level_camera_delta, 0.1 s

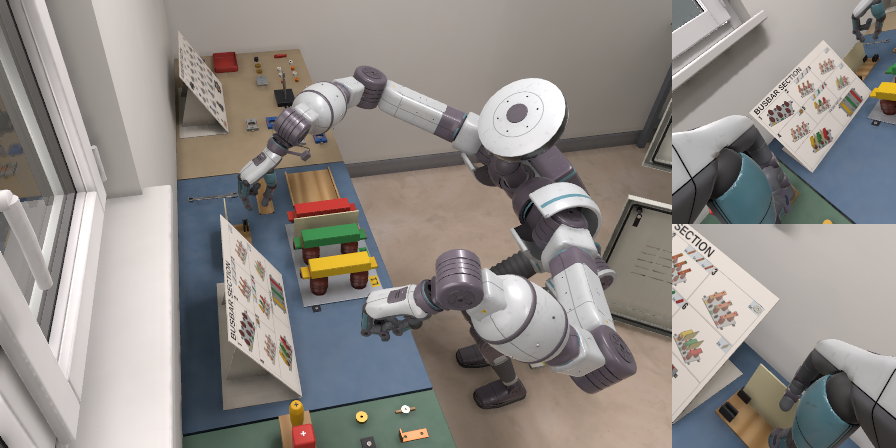R -215 1077 1308, -6 100 -4, -89 -7 -46, 12, tips 21 35 153, 23 81 155, 9 54 93. L 119 957 734, 0 100 0, 98 0 -22, 0, tips 30 -55 100, 26 -59 154, 8 -55 93. Base. Camera 1262, 1 66 75, 100 -2 0

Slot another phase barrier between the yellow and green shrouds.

R467502497500519501499t500500500i500500500m500500500 L501501500t501500500i500500500m500500500 B500500500
